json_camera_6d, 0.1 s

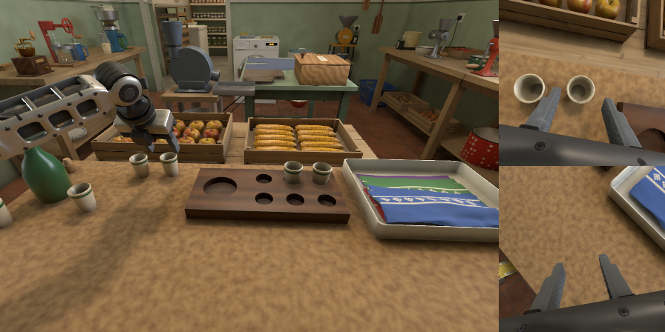R 343 104 266, -36 64 68, 54 -46 71, 46. L -217 -47 603, 5 46 89, 99 6 -8, 56. Base. Head 15 33. Camera 1166, 0 -84 -54
{"right": {"position": [0.343, 0.104, 0.266], "rotation": [-0.765, -0.618, 0.180, 0.536, -0.457, 0.710], "gripper": 0.046}, "left": {"position": [-0.217, -0.047, 0.603], "rotation": [0.088, -0.888, 0.451, 0.995, 0.056, -0.084], "gripper": 0.056}, "base": [0.000, 0.000, 0.000], "head": [0.263, 0.575]}

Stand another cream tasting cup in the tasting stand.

{"right": {"position": [0.343, 0.104, 0.266], "rotation": [-0.766, -0.618, 0.180, 0.536, -0.457, 0.710], "gripper": 0.046}, "left": {"position": [-0.217, -0.043, 0.612], "rotation": [0.088, -0.888, 0.451, 0.995, 0.056, -0.084], "gripper": 0.056}, "base": [0.000, 0.000, 0.000], "head": [0.262, 0.575]}
